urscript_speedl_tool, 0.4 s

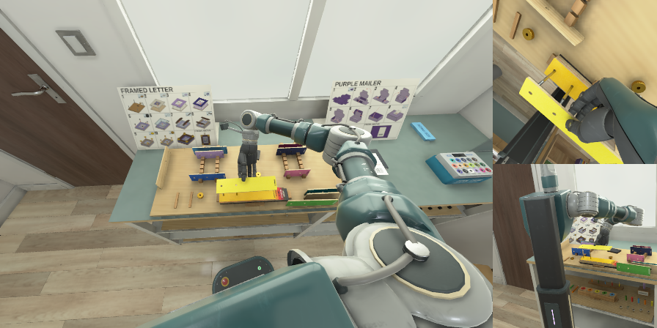R -13 548 300, 0 15 -99, -18 97 15, 0, tips 15 41 124, 21 56 125, 4 53 125, -12 50 122, -28 52 109. Base. Head -18 56. Camera 1465, 0 83 56, 100 0 0

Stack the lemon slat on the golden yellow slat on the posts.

speedl(in_tool([-0.006, 0.048, 0.010, -0.10, -0.01, -0.07]), a=5)
rq_move(255)
set_thumb([0.000, 0.000, 0.000])
set_index([0.000, 0.000, 0.000])
set_middle([0.000, 0.000, 0.000])
set_ring([0.000, 0.000, 0.000])
set_little([0.000, 0.000, 0.000])
set_base([0.000, 0.000, 0.000])
set_head([0.00, 0.00])
